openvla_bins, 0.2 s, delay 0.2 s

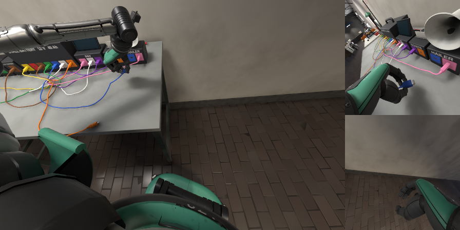R 469 -65 24, 7 53 85, 59 -71 39, 24, tips 15 27 124, 24 66 125, 6 66 125, -10 40 66, -21 39 59. L -217 -202 522, 7 43 90, 97 19 -17, 10, tips 15 -36 123, 24 -63 126, 6 -60 124, -10 -42 56, -22 -41 51. Base. Head 21 46. Camera 382, -8 -54 -84

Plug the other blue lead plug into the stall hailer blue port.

128 128 128 128 128 128 63 128 128 128 128 128 128 128 128 128 128 128 128 128 128 128 129 126 144 126 113 105 0 128 128 128 128 129 128 128 128 128 128 128 128 128 128 128 128 128 128 128 128
